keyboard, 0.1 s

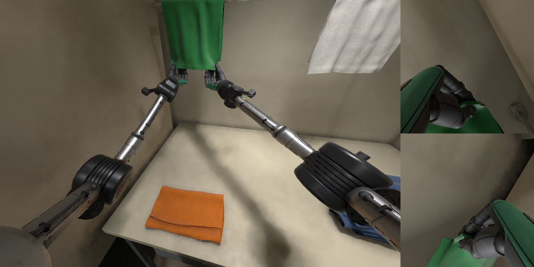R 70 87 667, -13 -71 69, -32 69 65, 0, tips 14 39 125, 21 51 126, 4 50 125, -13 47 122, -28 49 110. L -121 81 710, 1 -72 70, -21 -68 -70, 0, tips 15 -38 124, 21 -50 125, 3 -47 126, -13 -48 121, -28 -49 109. Base. Head 9 29. Camera 1363, 0 55 83, 100 1 0

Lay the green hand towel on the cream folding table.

B -17 -12 -0.6
